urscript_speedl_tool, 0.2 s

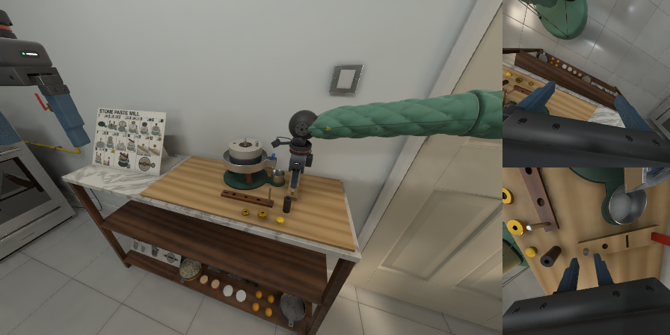R 158 357 500, 0 100 0, 31 0 95, 28. L -324 92 248, 0 100 0, -100 0 6, 110. Camera 446, 0 51 86, 100 0 0

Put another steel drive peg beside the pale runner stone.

speedl(in_tool([-0.001, -0.002, 0.043, 0.02, -0.01, 0.00]), a=5) # right
rq_move(188) # right
speedl(in_tool([0.000, 0.001, 0.000, 0.00, 0.00, 0.00]), a=5) # left
rq_move(0) # left
